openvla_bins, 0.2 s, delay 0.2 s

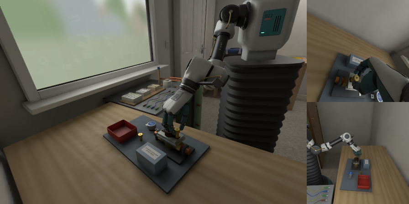R 85 96 504, 9 92 39, -89 25 -37, 20, tips 15 30 124, 23 65 126, 6 64 125, -10 41 60, -22 40 54. Base. Camera 412, -8 -91 -40

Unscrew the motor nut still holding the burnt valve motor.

128 128 128 136 202 161 55 128 128 128 128 128 128 128 128 128 128 128 129 128 128 128 128 128 128
